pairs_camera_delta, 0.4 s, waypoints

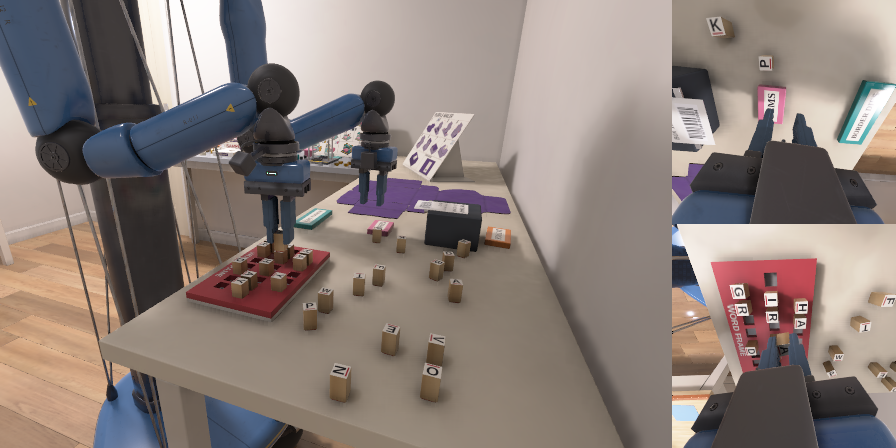R -93 18 579, -1 95 33, 98 7 -19, 17. L 86 -59 822, -2 95 32, -90 -15 40, 30. Base. Camera 289, 2 -95 -32

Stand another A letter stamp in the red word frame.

R: position x=-82 y=+21 z=-48 rotation rx=-0.3 ry=+7.8 rz=+3.2 grip=-17 | L: position x=+7 y=+43 z=-56 rotation rx=+0.4 ry=-8.9 rz=-3.0 | base forward=+0 left=+0 turn_left=+0.0
